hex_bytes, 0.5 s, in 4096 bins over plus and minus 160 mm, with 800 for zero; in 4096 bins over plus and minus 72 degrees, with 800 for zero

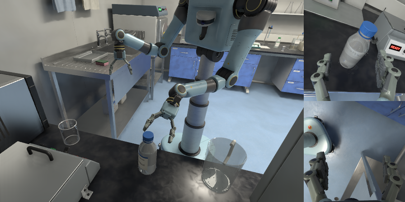R -180 380 963, 4 97 -22, -98 0 -18, 104. L 36 432 476, -41 40 -82, -90 -34 29, 88. Camera 557, 2 51 86, 100 -4 0

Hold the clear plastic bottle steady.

8008008008008008000017487CF83475786DA5A26B
